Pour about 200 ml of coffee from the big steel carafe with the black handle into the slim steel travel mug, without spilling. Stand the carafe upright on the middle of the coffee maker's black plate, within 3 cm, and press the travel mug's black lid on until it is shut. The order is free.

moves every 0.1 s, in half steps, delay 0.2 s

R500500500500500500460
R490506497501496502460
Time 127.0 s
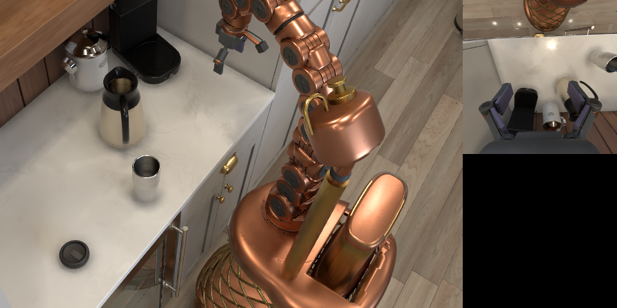C555 R535804536500600500446500416096e572741491

R477514492502492507460
R461526483502486513460
R445540474503478518460
R432548468504472522464
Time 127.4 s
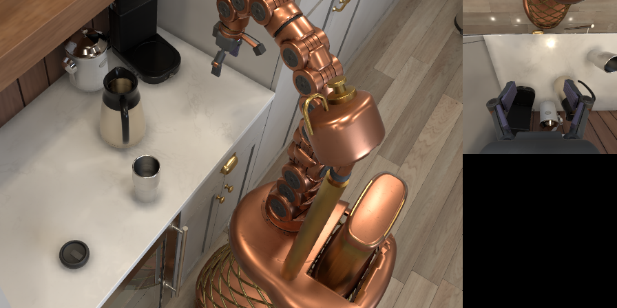C555 R531807535497600501449499414081e572742491

R427550465504470524500
R427552465503470526500
R425552464505470526500
R425554464505470526500
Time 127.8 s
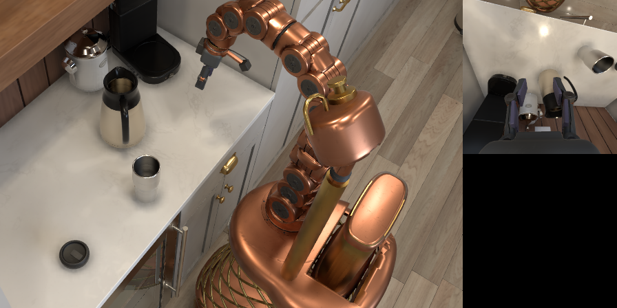C555 R517817528481598501468495405045e573744489

R425552464503470526500
R427552465503470526500
R427552465505472526500
R427554463505472526500
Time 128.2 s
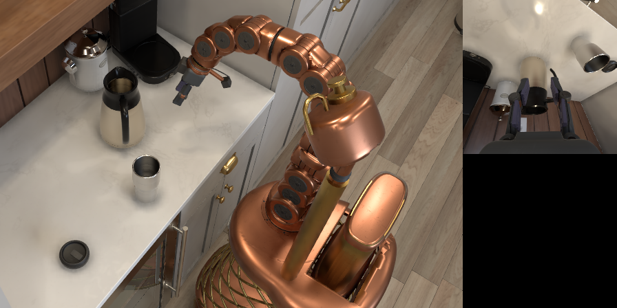C555 R500828520464593497491494401041e572749493

R427550465503470526500
R436546467504474522500
R449536475503480518500
R469520483502486513500
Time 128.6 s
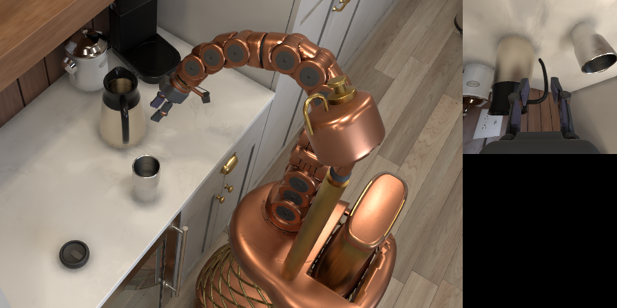C555 R485840513449586490514497401041e568757501

R487508494
hold
hold
R500504500
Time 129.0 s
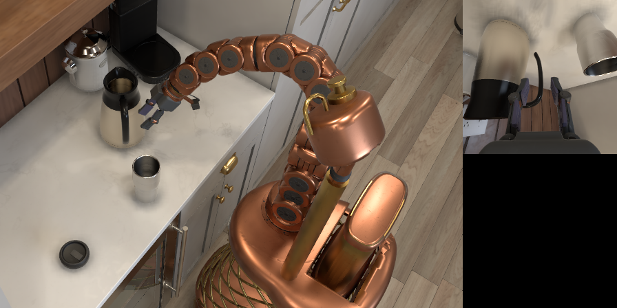C555 R479843510444582488522500402041e565762506

R488512497
R474522495
R462532493
R457536492
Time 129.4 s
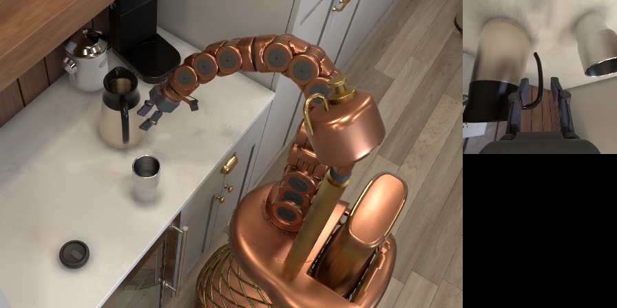C555 R477845510444582488522500402041e564762507

R459528492
R465520492
R471514494
R476512495
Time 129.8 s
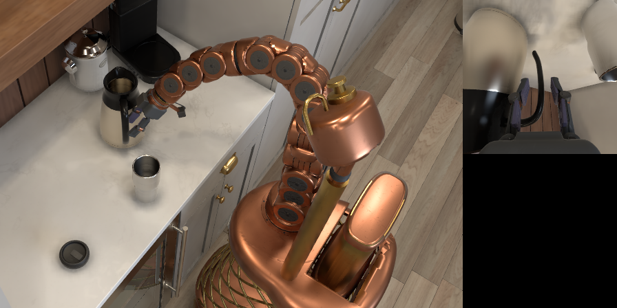C555 R468852508444582488522500402041e552767508

R486504498499502502500
hold
hold
R500500500500500500460
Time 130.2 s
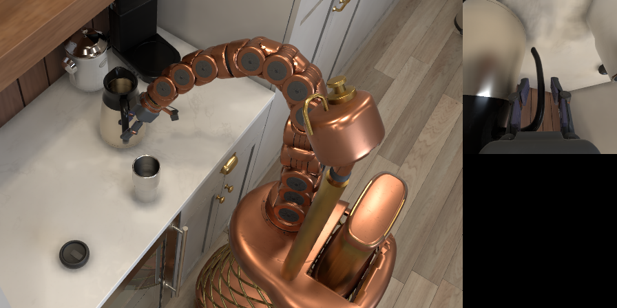C555 R464854507444582488521500402041e548768507

R500500500
hold
hold
hold
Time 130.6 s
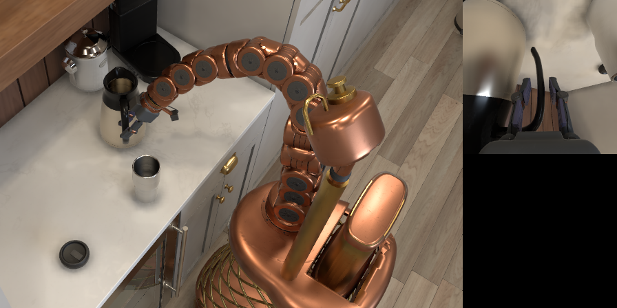C555 R464854507444582488521500402030e548768507

hold
hold
hold
hold
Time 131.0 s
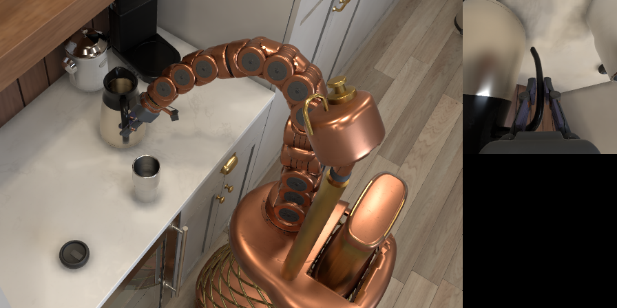C555 R464854507444582488521500402015e548768507

hold
R498490508496500499500
R496480513492500498500
R498460516490500499500
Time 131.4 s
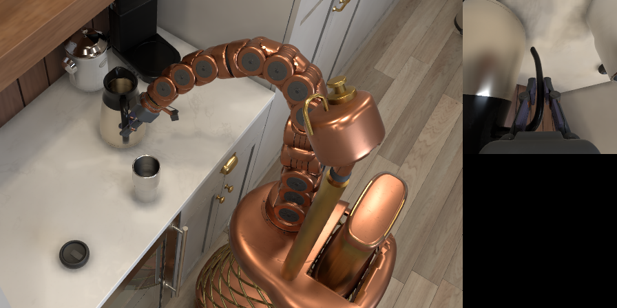C555 R464854507444582487521499402015e548768507

R496442513490500499500
R490424506492500500500
R482414489498500501500
R470428458501498502500
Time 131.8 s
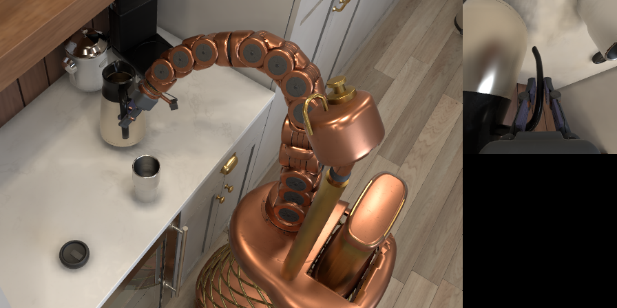C555 R463845510447582477521487403016e549767513

R459454432503496503500
R452468420503496503500
R455470418503496503500
R455474418503494503500
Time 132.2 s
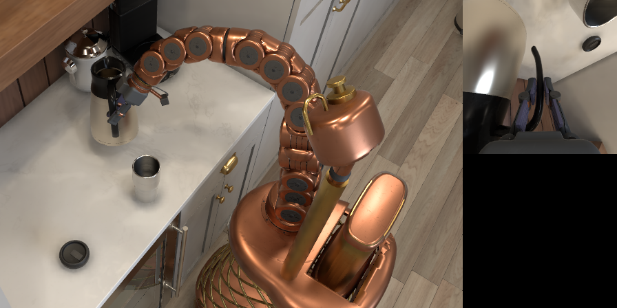C555 R456832499448581474523484404015e546761507

R455472418503494503500
R456470421501496502500
R458468420501496502500
R468470416499496502500
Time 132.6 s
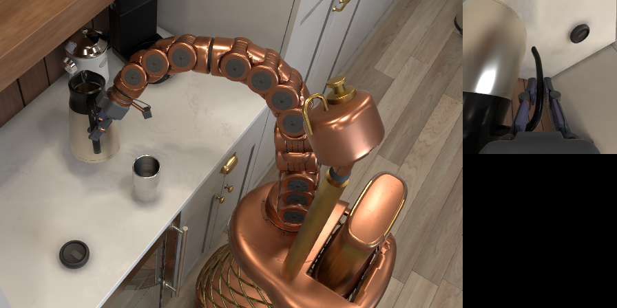C555 R446828481450581470526481405015e536760496

R476468414499494502500
R494468411496494501500
R510472413492494500500
R533472422488494499500
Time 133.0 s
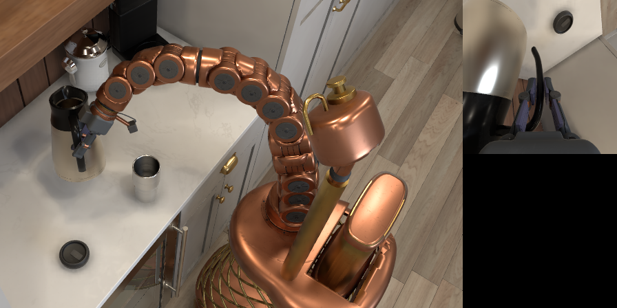C555 R439822462452580464530476408015e529759486

R551476431487492496500
R570482445487492494500
R581486456485494494500
R588486469485494496500
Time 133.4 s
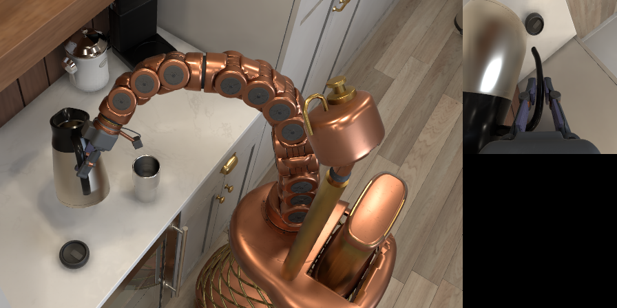C555 R447818445457576451533463413015e531758481

R590492476485494494500
R590492478486494492500
R591494478486494492500
R589494479485494494500e560500523
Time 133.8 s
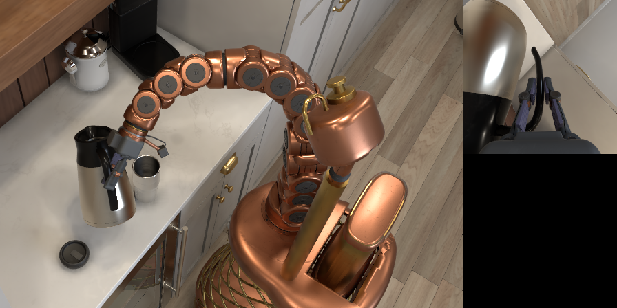C555 R465817437464570439534449421015e543757487

R591496480483492493500e558504523
R591498480484492491500e556506524
R591496480484494491500e554510528
R591496480486494492500
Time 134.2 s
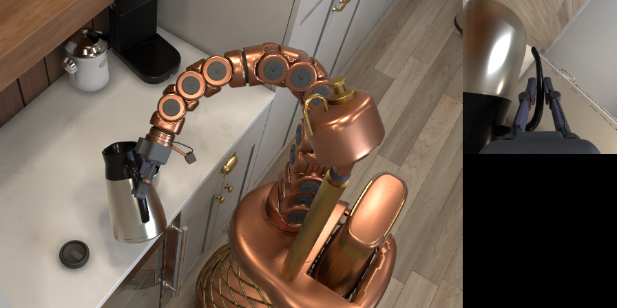C555 R484817432471562428533436431015e555758493

R586498481484492489500
R573498492480492488500
R553496505477494487500
R526492520475496487500
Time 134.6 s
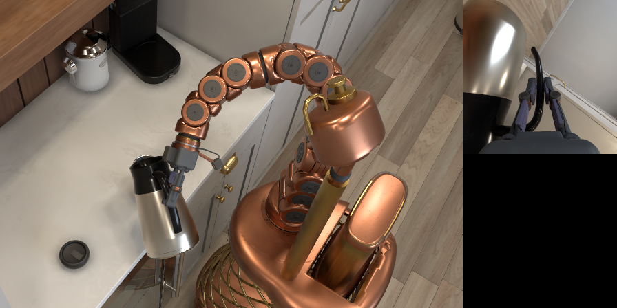C555 R502818427478554418531424442015e567762500

R504490530475498487500
R485490539477500487500
R483490539480500490500
R485492531481500493500
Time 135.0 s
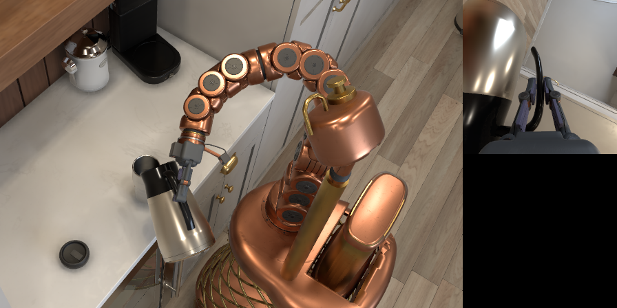C555 R506817432485539409523412458015e567770510

R488494521485500494500
R495494511
R501494504
hold
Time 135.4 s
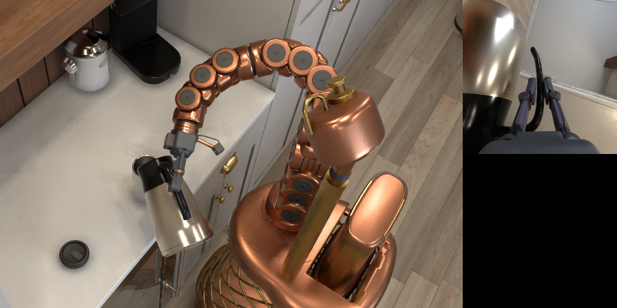C555 R503816438487531406518407467015e563775517

R502496501496500499500
hold
hold
hold
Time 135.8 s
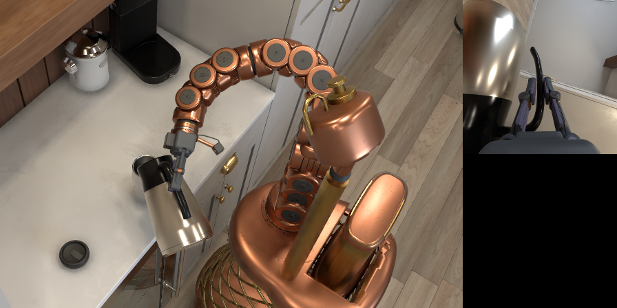C555 R503816438487530406518407468015e563776518

hold
hold
R494492513491500493500
R490488522485500487500
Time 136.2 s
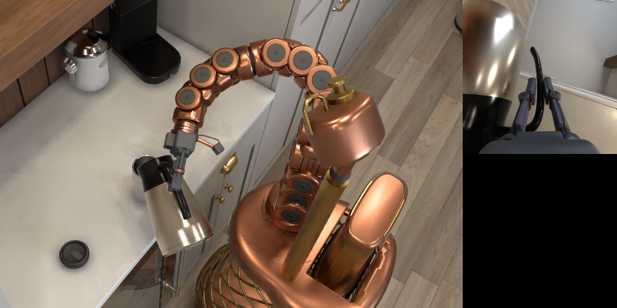C555 R503816438487530406518407468015e563776518

R487490525482500489500
R488494521482500491500
R490494520481500493500
R490490520484500491500
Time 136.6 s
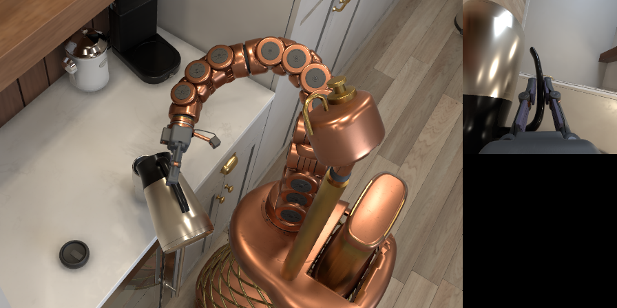C555 R501815442489523403511404476015e560778521

R488490520486500492500
R488490520485502494500
R490488520483502493500
R493486519484500491500
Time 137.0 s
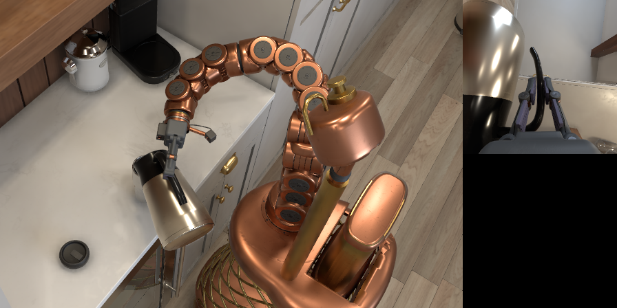C555 R498814447491514401506401485015e557783525

R492486514486500492500
R493488509487500494500
R495490509489500495500
R495490509489500495500
